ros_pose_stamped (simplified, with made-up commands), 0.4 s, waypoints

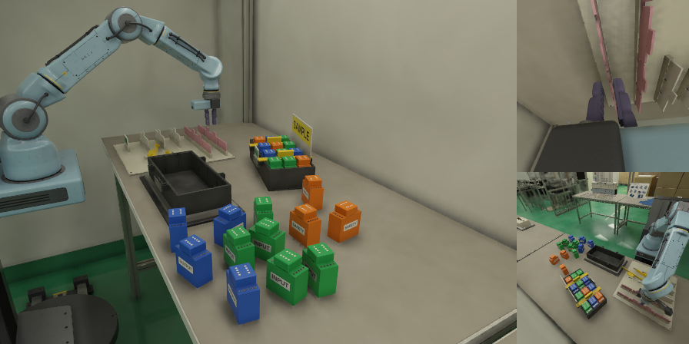R 671 81 94, 0 -1 -100, -100 0 0, 15. Base. Camera 166 -1209 441, 45 81 -38, 88 -48 1
pose: {position: {x: 0.6708, y: 0.0812, z: 0.0943}, orientation: {x: 0.707, y: -0.707, z: 0.003, w: 0.002}}
gripper: {position: 0.0146}
base: {forward: 0.0000, left: 0.0000, turn_left: 0.000}

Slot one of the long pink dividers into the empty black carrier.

pose: {position: {x: 0.6640, y: 0.0844, z: 0.0428}, orientation: {x: 0.707, y: -0.707, z: 0.003, w: 0.002}}
